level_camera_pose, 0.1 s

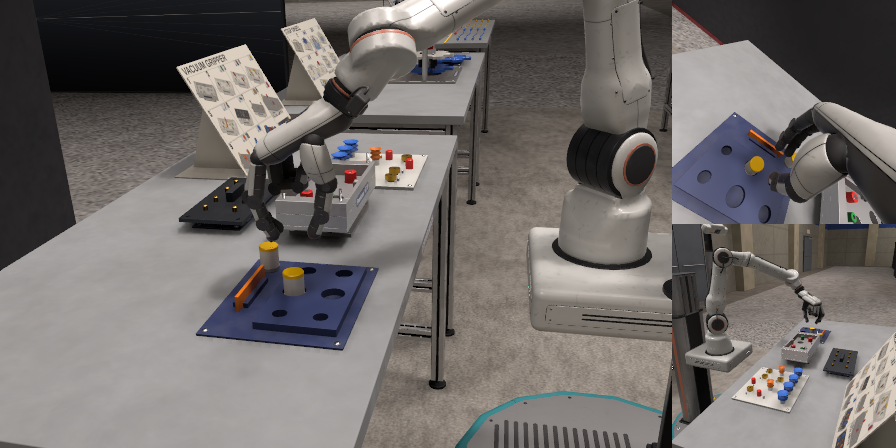R -77 365 925, 0 100 0, -98 0 20, 39, tips 21 36 177, 34 96 178, 9 97 178, -14 57 94, -30 55 85. Base. Camera 468, -1 37 93, 100 4 0
R481591481500600500402500520039t500500500i500500500m500500500r500500500l500500500 B500500500

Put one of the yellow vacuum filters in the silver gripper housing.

R479598476500600500403500525039
